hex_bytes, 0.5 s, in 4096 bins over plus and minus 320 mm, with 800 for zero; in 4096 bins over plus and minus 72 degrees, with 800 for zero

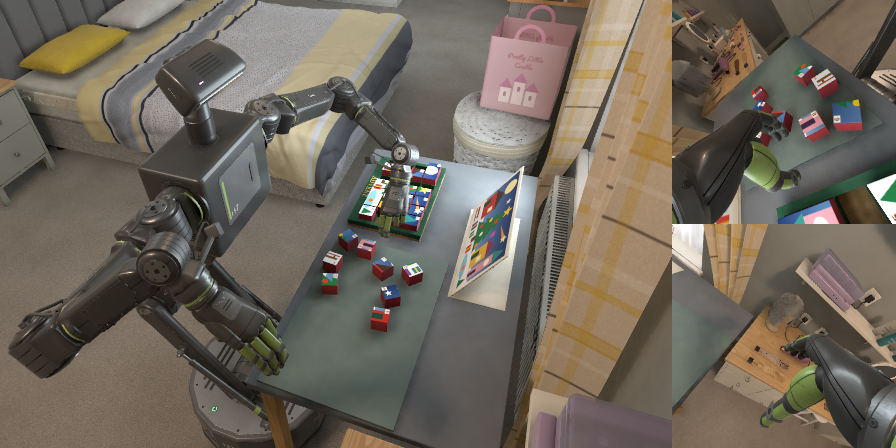R -174 732 489, 0 100 -1, 93 0 -36, 96, tips 15 -12 123, 21 106 124, 4 106 125, -13 107 122, -28 104 102. L 117 1050 1118, -1 100 2, 33 -2 94, 56, tips 15 -12 124, 23 -82 125, 6 -83 125, -10 -40 66, -22 -39 59. Base. Camera 1909, -3 68 73, 100 4 0

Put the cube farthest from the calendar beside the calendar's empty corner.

7FC80380280080080000080080080080080080080080080080080080080080080075A4AB7F58017F97CB6C9800800800800800800800800800800800800800800800800800800
